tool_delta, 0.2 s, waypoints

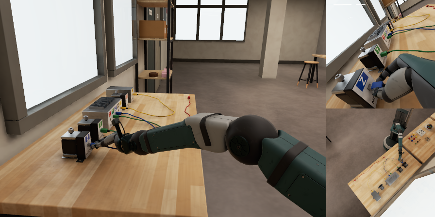R -238 392 838, -93 34 11, 16 12 98, 4, tips 13 34 124, 16 60 126, 7 45 63. Base. Camera 439, 0 29 96, 100 -1 0

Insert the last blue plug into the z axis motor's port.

R502499502500500500496t504518494i503482493m500500501 B500500500
